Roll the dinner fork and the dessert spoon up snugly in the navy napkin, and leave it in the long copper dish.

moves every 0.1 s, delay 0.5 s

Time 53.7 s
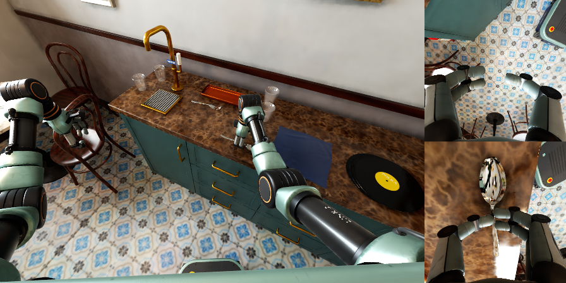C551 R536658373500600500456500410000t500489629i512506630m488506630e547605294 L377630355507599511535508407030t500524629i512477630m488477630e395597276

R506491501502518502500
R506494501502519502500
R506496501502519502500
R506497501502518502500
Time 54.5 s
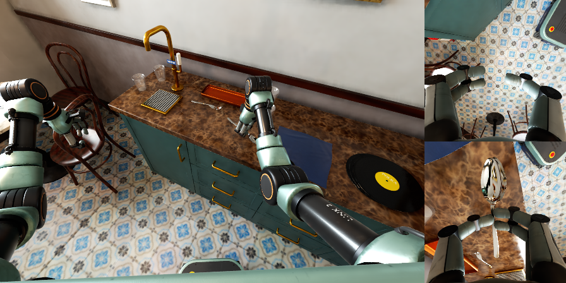C551 R538640375497600505427501432000t500489630i512505630m488505630e548604296 L377630355507599511535508407030t500524629i512477630m488477630e395597276

R506497501502518503500
R506498501502518503500
R506498501501519503500
R505497501501519504500
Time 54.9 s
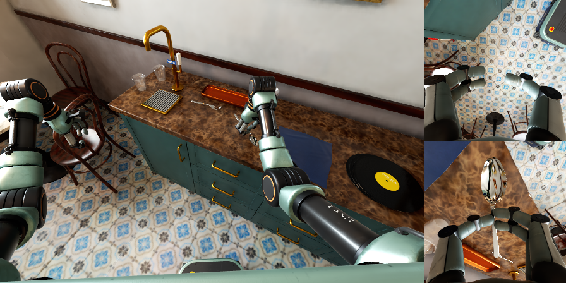C551 R540640376496600509411500454000t500489630i512505630m488505630e550605295 L377630355507599511535508407030t500524629i512477630m488477630e395597276

R505497501502518504500
R506498501502518504500
R506497501502518504500
R506497501501518504500
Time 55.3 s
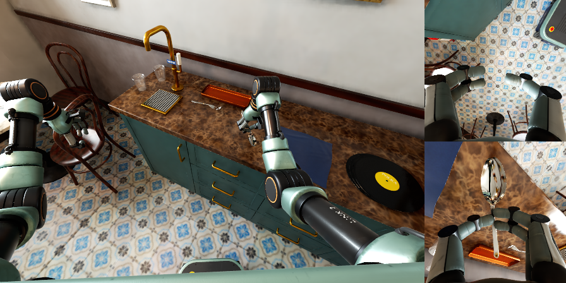C551 R542639377494599513402497479000t500489630i512505630m488505630e552606294 L377630355507599511535508407030t500524629i512477630m488477630e395597276

R506497501501518504500
R506497502501518504500
R505497502501518505500
R505497501501518505500
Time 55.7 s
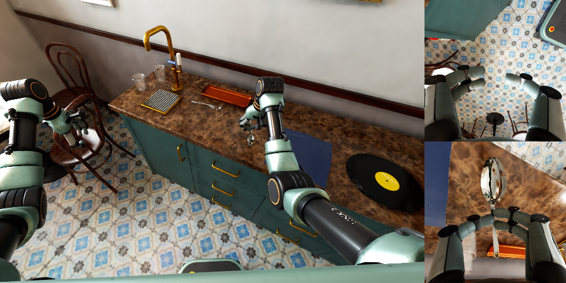C551 R544638379493598517401491506000t500489630i512505630m488505630e554607294 L377630355507599511535508407030t500524629i512477630m488477630e395597276

R506498501502518505500
R506498501501519505500
R506497501501518505500
R506496502501518506500
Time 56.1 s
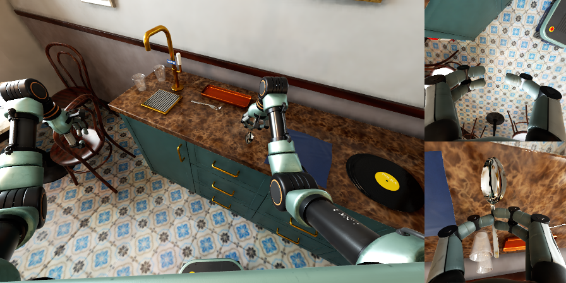C551 R546637380492598520406485532000t500489630i512505630m488505630e555608293 L377630355507599511535508407030t500524629i512477630m488477630e395597276

R505497501501517506500
R506497501501518506500t500504498i500496498m500498500
R506498501501518506500
R506498501501518506500
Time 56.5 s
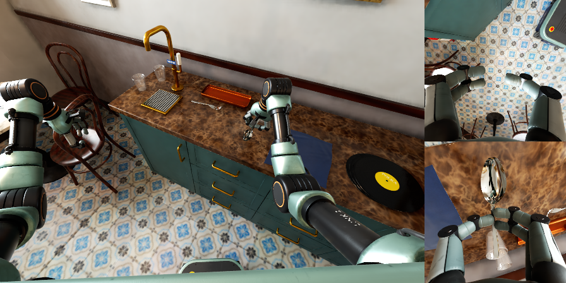C551 R548637381491597524420478556000t500489630i512505630m488505630e557609292 L377630355507599511535508407030t500524629i512477630m488477630e395597276

R505498501501518506500
R505497501501517506500
R506497501501517507500
R506497502501517507500
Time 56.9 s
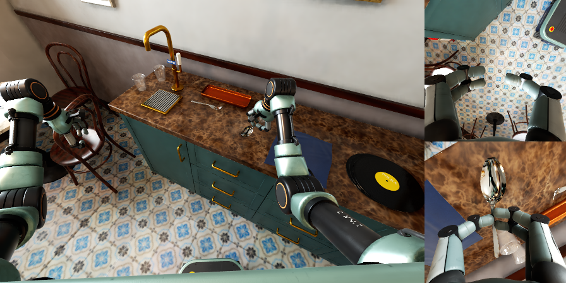C551 R550636382489595528439471574000t500489630i512505630m488505630e559610292 L377630355507599511535508407030t500524629i512477630m488477630e395597276

R506497502501518507500
R505497501501518507500
R505498500501516506500
R503498500500510504500
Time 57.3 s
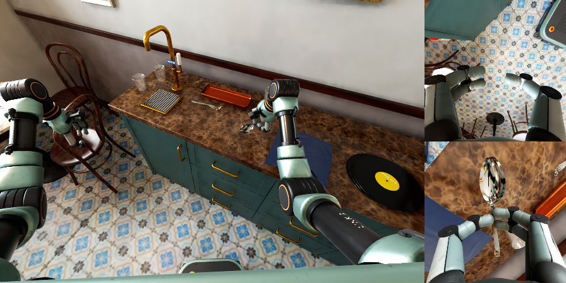C551 R552635383488594532466466588000t500489630i512505631m488505631e562611291 L377630355507599511535508407030t500524629i512477630m488477630e395597276

hold
hold
hold
B501501497
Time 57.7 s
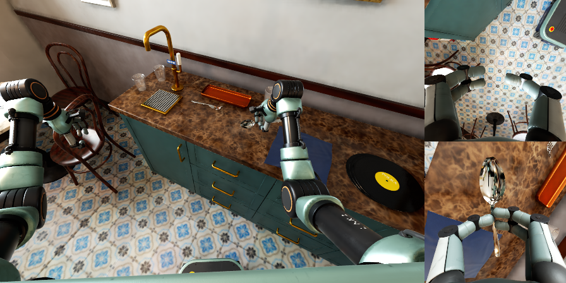C551 R554634384488592536490463592000t500489630i512505631m488505631e563612290 L377630355507599511535508407030t500524629i512477630m488477630e395597276

B503503490
B507506478
R501500500 B511510467
B514513456
B517516446
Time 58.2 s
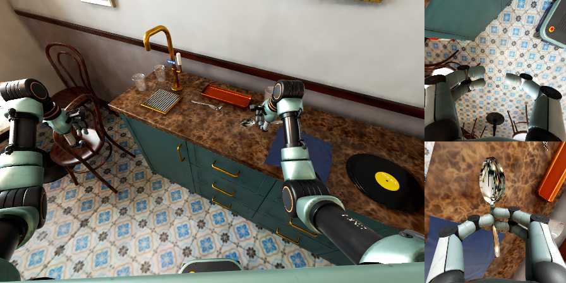C551 R554634385488592537496463593000t500489630i512505631m488505631e564612290 L377630355507599511535508407030t500524629i512477630m488477630e395597276

B520518438
B523520431
B525521426
B526521422
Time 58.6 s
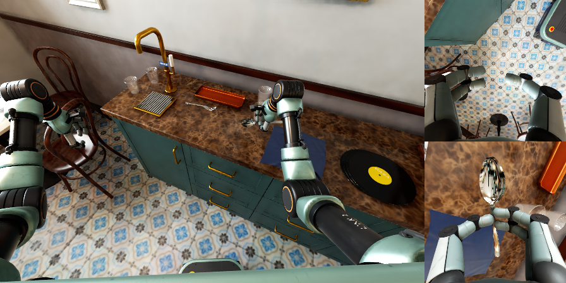C551 R554634385488592537496463593000t500489630i512505631m488505631e563612291 L377630356507599511535508407030t500524629i512477630m488477630e395597277

B526522420
B526522420
B526522421
B524520426
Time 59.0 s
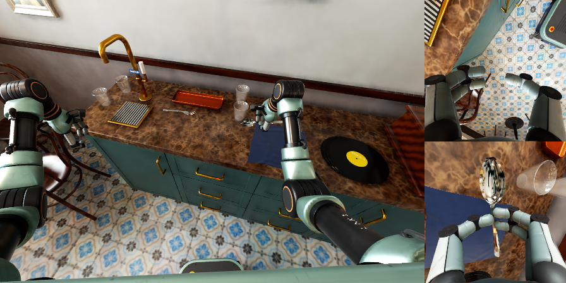C551 R554634385488592537496463593000t500489630i512505631m488505631e564612290 L377630356507599511535508407030t500524629i512477630m488477630e395597277

B522519432
B520518437
B518516445
B514512456
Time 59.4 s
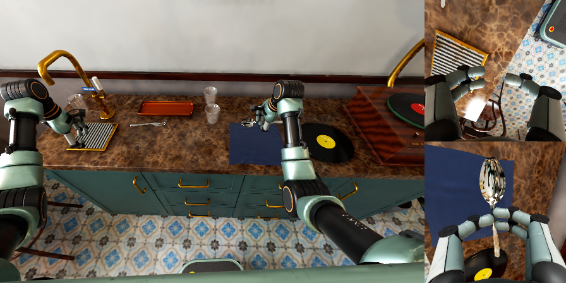C551 R554634385488592537496463593000t500489630i512505631m488505631e565612289 L377630356507599511535508407030t500524629i512477630m488477630e396597281

B511509466
B507506478
B503503489
hold
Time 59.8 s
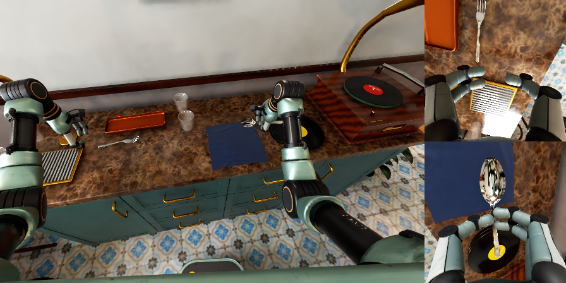C551 R554634385488592537496463593000t500489630i512505631m488505631e564612290 L377630355507599511535508407030t500524629i512477630m488477630e395597276

hold
hold
hold
hold
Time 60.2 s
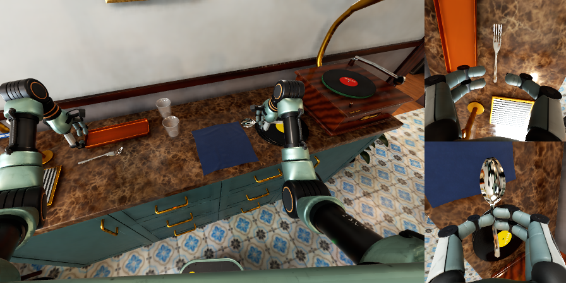C551 R554634384488592536496463593000t500489630i512505631m488505631e564612289 L377630355507599511535508407030t500524629i512477630m488477630e395597275

L498514499498500500500
L496530498497500500500
L494541497496500500500
L494542498496500501500
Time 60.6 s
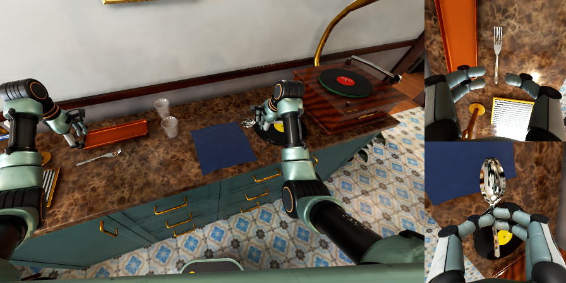C551 R554634385488592537496463593000t500489630i512505631m488505631e564612290 L377630355507599511535508407030t500524629i512477630m488477630e395597276

L495538499496499501500
L496529499497499500500
L498516498
hold
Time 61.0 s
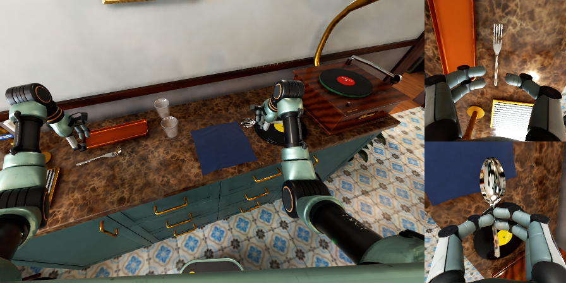C551 R554634385488592537496463593000t500489630i512505631m488505631e564612290 L376637355507599509535506407030t500524629i512477630m488477630e396598277

hold
hold
hold
hold
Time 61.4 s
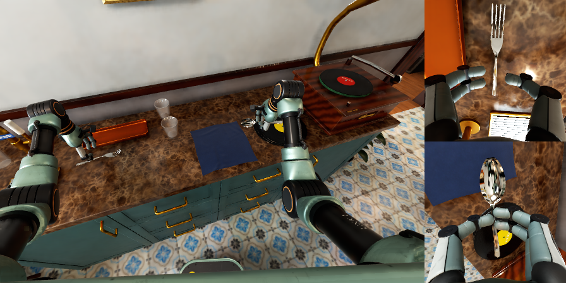C551 R554634385488592537496463593000t500489630i512505631m488505631e564612290 L373653355507600503536500407030t500524629i512477630m488477630e400599279

L501508499t500497500i500505500m500505500
L501518499
L501520499t500497500
L501515499t500500499i500501500m500501500
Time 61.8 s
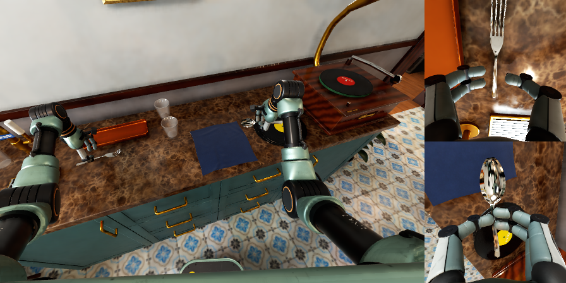C551 R554634385488592537496463593000t500489630i512505631m488505631e564612290 L373655355507600503536500407030t500524629i512477630m488477630e400599280

L501511499t500495497i500504498m500504498
L501508498t500500499i500501500m500501500
L501504498t500496499i500504499m500504499
Lt500501502i500498501m500498501
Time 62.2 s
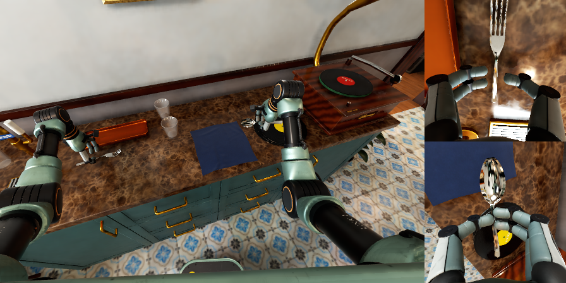C551 R554634385488592537496463593000t500489630i512505631m488505631e564612290 L373661355507600502536500407023t500521629i512481630m488481630e401599280

Lt500500502m500498501
hold
Lt500496501i500504501m500503502
Lt500495500m500504501
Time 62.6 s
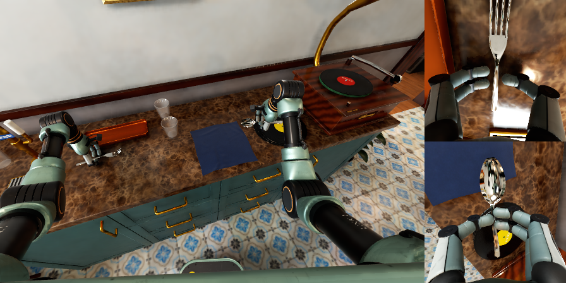C551 R554634385488592537496463593000t500489630i512505631m488505631e564612290 L373665355507600503536500407019t500519628i512483630m488483630e402599281

Lt500495500i500505500
Lt500496500i500505500m500505500
Lt500497500i500505500m500505500
Lt500497500i500505500
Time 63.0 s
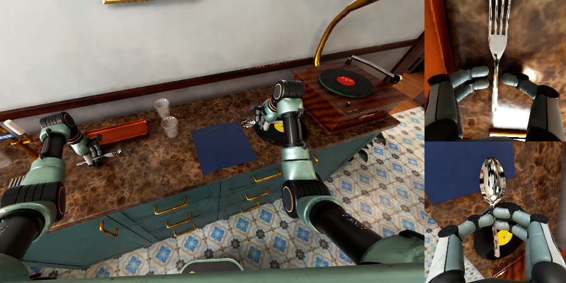C551 R554634385488592537496463593000t500489630i512505631m488505631e564612290 L373665355507600503536500407020t500519629i512482630m488483630e402599281

Rt500503499i500496497 Lt500496500i500505500m500504501
Lt500501499i500501499m500500501
Lt500498498i500502498m500502499
Lt500495496i500505496m500504497
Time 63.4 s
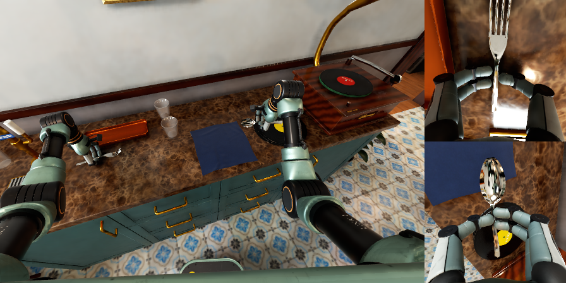C551 R554634385488592537496463593000t500489630i512505631m488505631e564612290 L373665355507600503536500407008t500513630i512488631m488488630e402599281

Lt500493496m500505497
Li500505497
Lt500493497i500506498m500505498
hold
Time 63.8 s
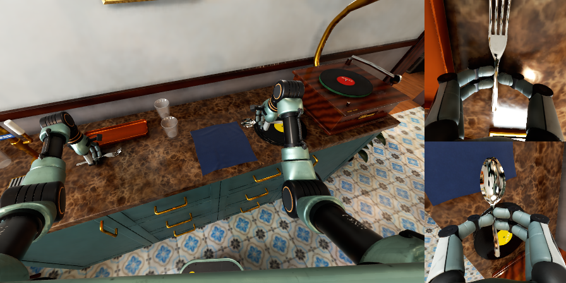C551 R554634385488592537496463593000t500489630i512505631m488505631e564612290 L373665355507600503536500407006t500513630i512491631m488490631e402599281

hold
L500494499i500506497m500506498
L500489499
L501483499
L501478498
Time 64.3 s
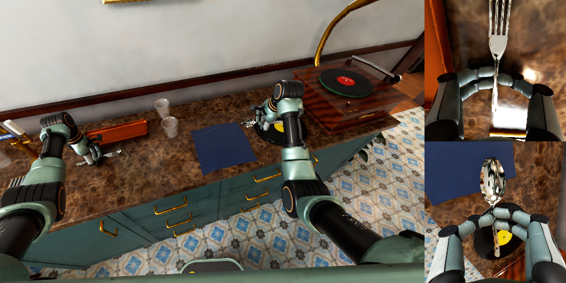C551 R554634385488592537496463593000t500489630i512505631m488505631e564612290 L373665355507600503536500407003t500511629i512491630m488491630e402599281

L501467499
L504459500500501500500t500494496i500506496m500506497
L517460504502503500500
L530465509505504501500
L541476512507505501500
